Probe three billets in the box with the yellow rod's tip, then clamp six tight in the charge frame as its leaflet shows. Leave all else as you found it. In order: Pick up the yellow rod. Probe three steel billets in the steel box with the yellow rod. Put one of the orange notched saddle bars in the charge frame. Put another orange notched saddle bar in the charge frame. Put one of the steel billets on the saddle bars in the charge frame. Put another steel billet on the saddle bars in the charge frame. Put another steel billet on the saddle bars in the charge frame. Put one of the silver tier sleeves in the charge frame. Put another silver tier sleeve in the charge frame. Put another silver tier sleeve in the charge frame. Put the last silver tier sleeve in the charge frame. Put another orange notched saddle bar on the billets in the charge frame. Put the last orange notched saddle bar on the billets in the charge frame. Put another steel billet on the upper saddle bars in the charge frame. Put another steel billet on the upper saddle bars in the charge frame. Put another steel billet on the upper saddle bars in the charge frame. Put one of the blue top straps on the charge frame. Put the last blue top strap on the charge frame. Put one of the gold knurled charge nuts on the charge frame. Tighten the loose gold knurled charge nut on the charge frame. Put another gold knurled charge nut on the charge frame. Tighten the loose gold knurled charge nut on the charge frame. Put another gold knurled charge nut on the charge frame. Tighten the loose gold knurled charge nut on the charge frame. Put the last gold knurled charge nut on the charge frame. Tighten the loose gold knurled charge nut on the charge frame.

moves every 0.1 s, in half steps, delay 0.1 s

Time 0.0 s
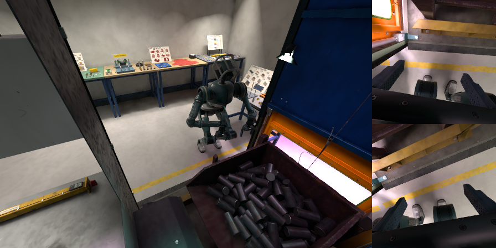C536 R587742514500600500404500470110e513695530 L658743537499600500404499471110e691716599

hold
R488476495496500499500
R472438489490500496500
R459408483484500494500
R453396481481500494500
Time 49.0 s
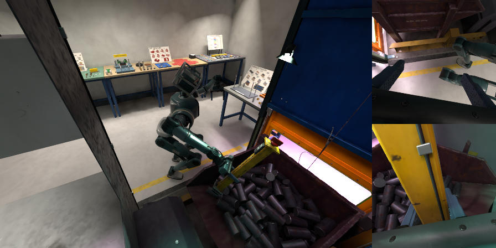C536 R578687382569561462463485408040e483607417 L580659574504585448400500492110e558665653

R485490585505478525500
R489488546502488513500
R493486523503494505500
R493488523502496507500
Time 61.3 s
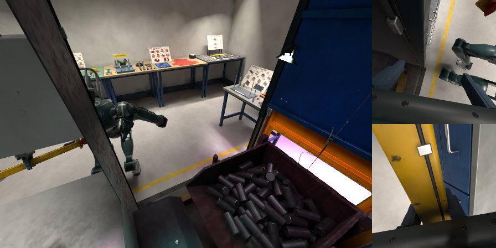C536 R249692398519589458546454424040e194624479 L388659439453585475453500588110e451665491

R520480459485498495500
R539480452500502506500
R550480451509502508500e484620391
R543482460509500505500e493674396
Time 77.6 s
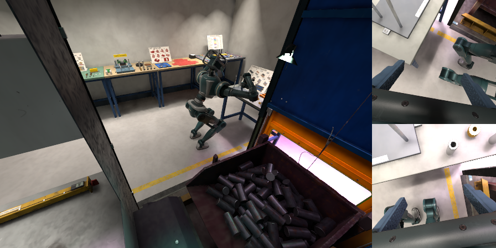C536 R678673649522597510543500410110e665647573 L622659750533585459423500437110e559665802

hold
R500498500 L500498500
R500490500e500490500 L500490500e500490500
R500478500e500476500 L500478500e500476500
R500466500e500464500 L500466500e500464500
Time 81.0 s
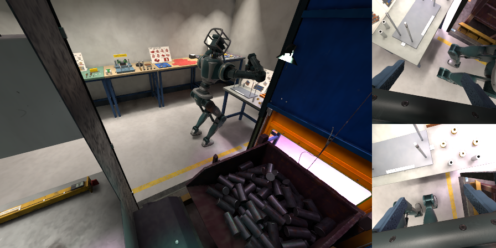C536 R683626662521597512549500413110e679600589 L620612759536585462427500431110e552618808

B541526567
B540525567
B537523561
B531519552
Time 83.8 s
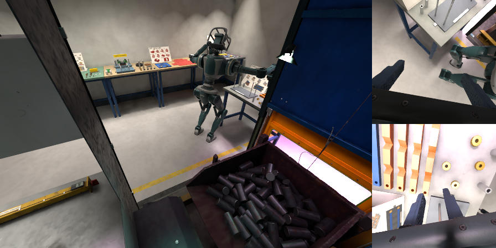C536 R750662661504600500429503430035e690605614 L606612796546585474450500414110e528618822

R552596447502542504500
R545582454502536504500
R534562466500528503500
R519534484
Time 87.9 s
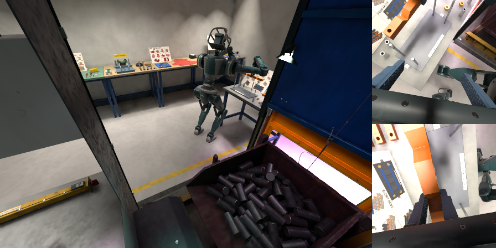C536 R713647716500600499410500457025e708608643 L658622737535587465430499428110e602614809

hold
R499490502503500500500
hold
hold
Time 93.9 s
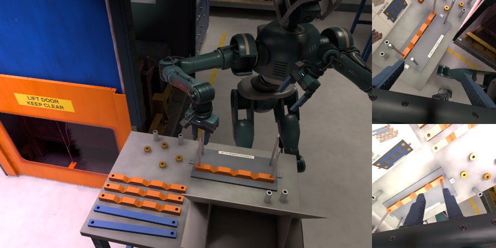C543 R510695439500600501408500540035e482659507 L595675474450586493486500599110e686667475

R430500492500430500500
R432502492500432500500
R432502494500432500500
R430502494500432502500
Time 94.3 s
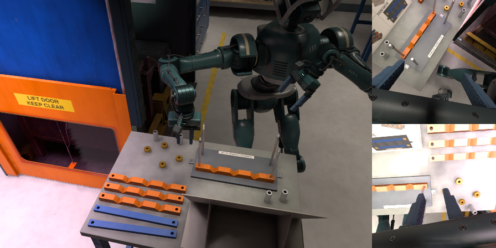C543 R495695437500600500401500490035e482659509 L595675474450586493486500599110e686667475

R432508492500432502500
R432520492500432500500
R430540492500432500500
R432562494500432500500
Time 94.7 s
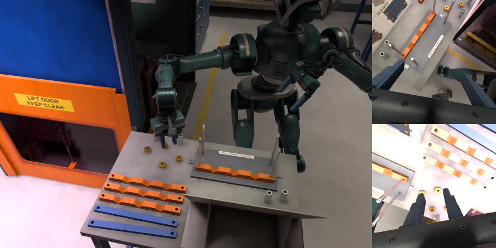C543 R483697435500600500414500449035e482659509 L595675474450586493486500599110e686667475

R434584494500434500500
R438604494500436502500
R442614494500442502500
R448614497500448500500
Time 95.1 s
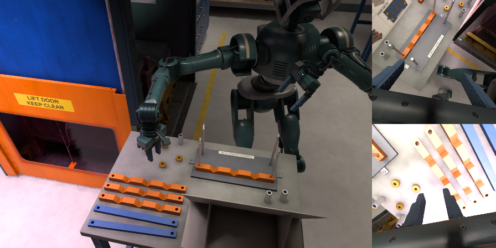C543 R469714434501600500447501415035e482662508 L595675474450586493486500599110e686667475

R458596497500456500500e510518471
R468572496500466500500
R482538495498482502500
hold
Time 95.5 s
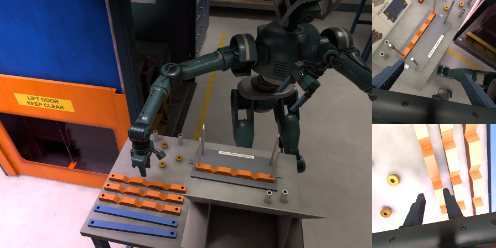C543 R459734433501600501477501403035e485666502 L595675474450586493485500599110e686667475

hold
R500500500500500500500
hold
R502500500
hold
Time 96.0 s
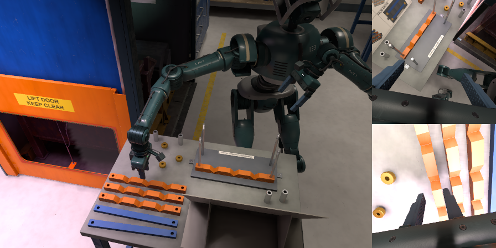C543 R459736433500600500480500402035e485667502 L595675474450586493486500599110e686667475

hold
R506530494
R513558491
R511568491
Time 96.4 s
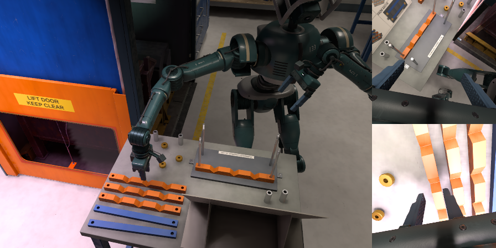C543 R460742432500600500480500402035e486669500 L595675474450586493486500599110e686667475

R502562496
R498548500
R500532502500500500465
R500516502
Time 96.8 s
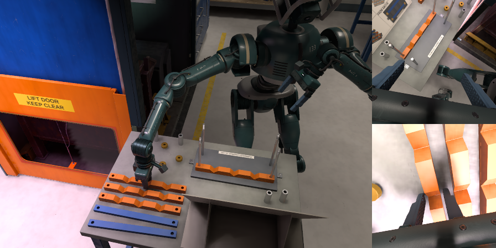C543 R460753431500600500480500402030e488673497 L595675474450586493486500599110e686667475

hold
hold
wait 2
R500478500
R504452502
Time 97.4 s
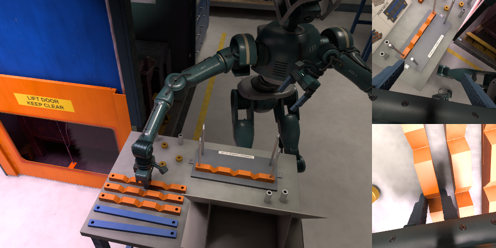C543 R461753431500600500480500402025e488673497 L595675474450586493486500599110e686667475

R522414505
R549384513
R573378518
R587384525
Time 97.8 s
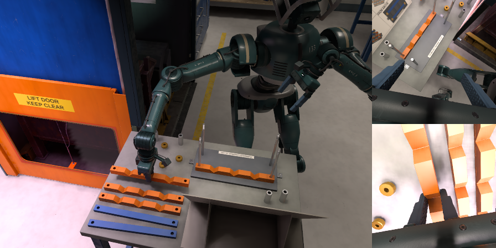C543 R467737434499600501479501402025e482665507 L594675474450586493486500599110e686667475

R592394530
R594392530
R594392528
R594394528
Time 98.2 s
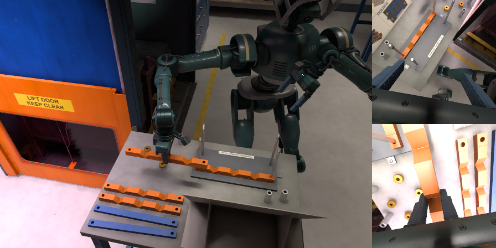C543 R484718440499600501479501402025e480660515 L594675474450586493486500599110e686667475

R602404532
R610416537
R622436539498498498500
R628456540
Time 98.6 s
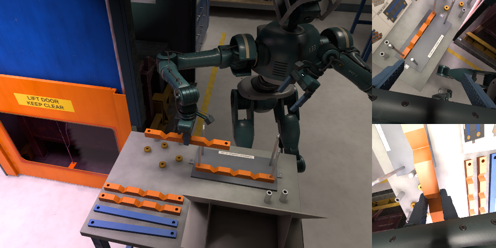C543 R507699448499600501479501402025e480659516 L594675474450586493486500599110e686667475

R632478542
R634492542e513502457 Le500500498
R632504544500498496500
R626506542
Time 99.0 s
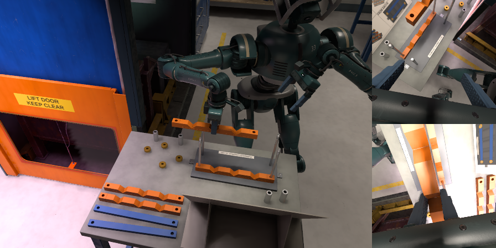C543 R534697457499600500479500402025e482659507 L594675474450587493486500599110e686667475

R604506536
R581502527
R545496515
R518492505
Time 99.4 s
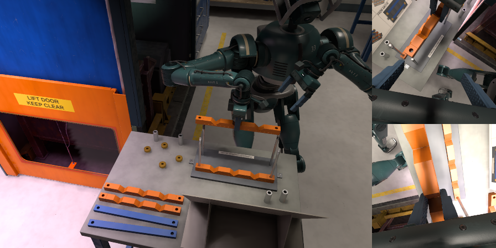C543 R553700464500600500479500402025e487661496 L595675474450586493486500599110e686667475

hold
hold
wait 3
R502490500
hold
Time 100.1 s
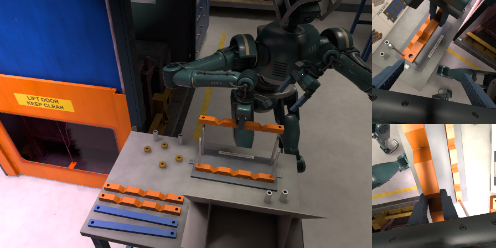C543 R554699464500600500480500402025e487661496 L594675474450586493486500599110e686667475

hold
hold
R504498502500500502500
R506506502500500504500
R506508500
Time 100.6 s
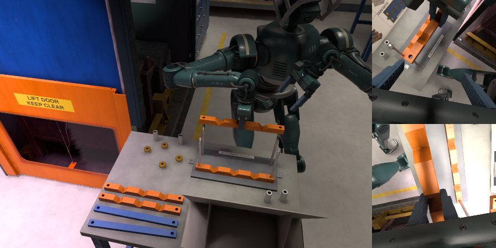C543 R555701464499600500480500402025e488661495 L594675474450586493486500599110e686667475

R502504500
R502506502
R500508502
R500504500
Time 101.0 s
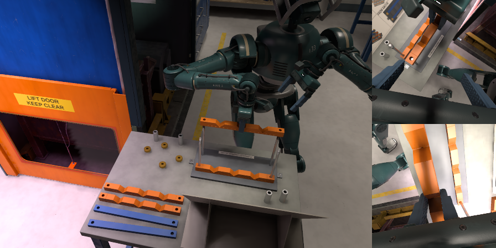C543 R555704464498600500480500402025e488662495 L594675474450586493486500599110e686667475

hold
hold
hold
R500524502
R500558502
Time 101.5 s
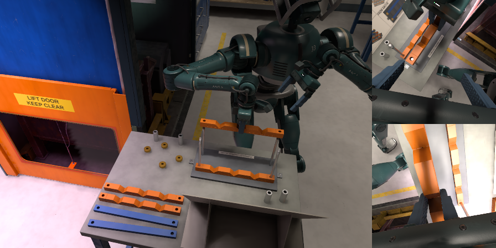C543 R555705464499600500480500402025e488662495 L594675474450586493486500599110e686667475

R500576502
R500574502
R500572502
R500572502
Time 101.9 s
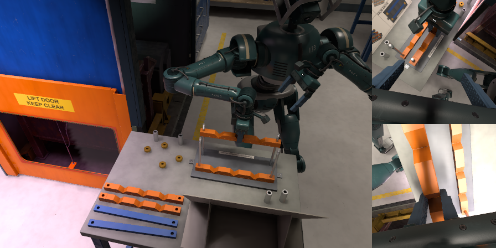C543 R555722464499600500480500402025e487668497 L594675474450586493486500599110e686667475

R502574502
R502574502
R500570502
R500562504e508518494
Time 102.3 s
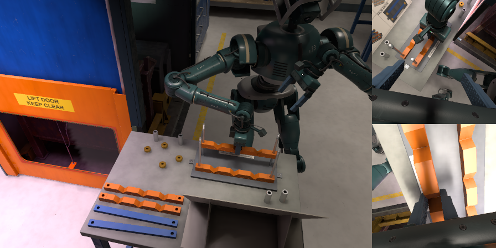C543 R555740464499600500480500402025e489673496 L594675474450586493486500599110e686667475

R500546504e508512494
R502536504500500500513e506508494
R502518504
hold
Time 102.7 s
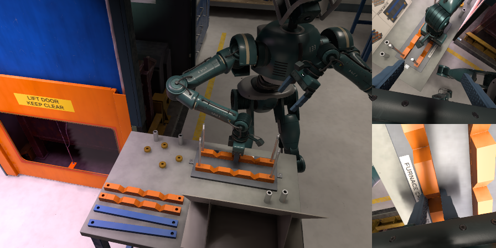C543 R555750464499600500480499402032e490675495 L595675474450586493486500599110e686667475

hold
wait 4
R498502500
hold
hold
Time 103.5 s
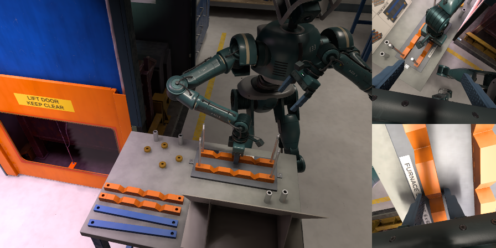C543 R555750464499600500480500402038e490675495 L595675474450586493486500599110e686667475

R500458498500506500540 L536494502500494500500
R504418494498516500540 L574490504500488500500
R511404487496538500540 L596488508500484500500
R515414481496556500540 L596488508500484500500
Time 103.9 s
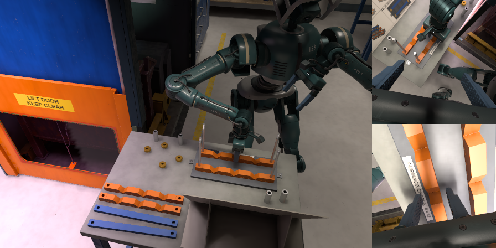C543 R556739464499600499471499404055e489672496 L605673475450586490480500598110e697668478

R515416479496566498540 L596488506500484500500
R515418479496566498540 L598488506500484500500
R515418479496566500533 L598488508500484500500
R515418479496568500500 L598488508500484500500
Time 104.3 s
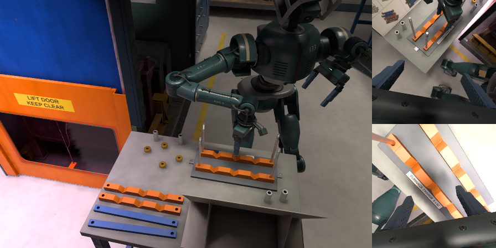C543 R559721459499600496430497428091e491669492 L625671476451586483468500595110e715669488

R515418479494568498500e520474469 L598488506500484502500
R515418479494568498500 L598488506500484502500
R515418481494566500500 L598488508500484500500
R515418479496566500500 L598486508500484500500
